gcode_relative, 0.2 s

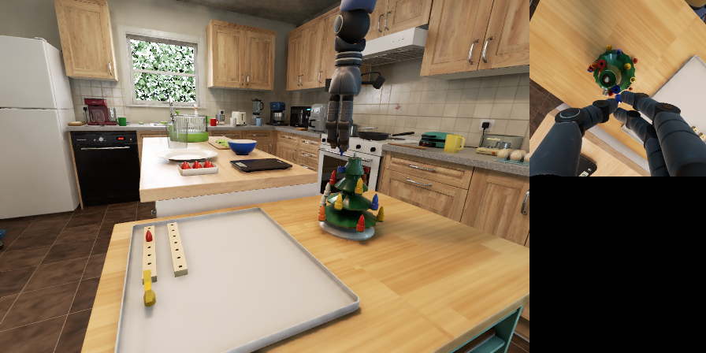R 695 -320 245, 1 -3 -100, -30 95 -3, 0, tips 0 -11 176, 15 13 179, -15 3 176. Base. Camera 370 261 318, 69 -67 -26, -69 -72 3

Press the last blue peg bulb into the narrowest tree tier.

G91 G1 X-0.1 Y-3.5 Z-11.2
